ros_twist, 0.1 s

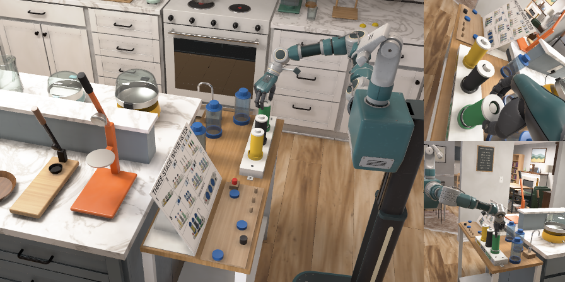R 411 -443 1037, 1 -1 -100, 58 81 0, 46, tips 14 14 124, 24 75 125, 7 75 125, -10 43 56, -22 41 51. Base. Camera 415 1377 2185, 10 -79 -60, -99 -14 2

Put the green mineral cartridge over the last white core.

twist: {linear: {x: -0.005, y: -0.004, z: -0.001}, angular: {x: 0.02, y: 0.02, z: -0.67}}
gripper: {position: 0.031}
thumb: {thumb_x: 0.000, thumb_y: 0.000, thumb_z: 0.000}
index: {index_x: 0.000, index_y: 0.000, index_z: 0.000}
middle: {middle_x: 0.000, middle_y: 0.000, middle_z: 0.000}
ring: {ring_x: 0.000, ring_y: 0.000, ring_z: 0.000}
little: {little_x: 0.000, little_y: 0.000, little_z: 0.000}
cmd_vel: {linear: {x: 0.000, y: 0.000}, angular: {z: 0.00}}
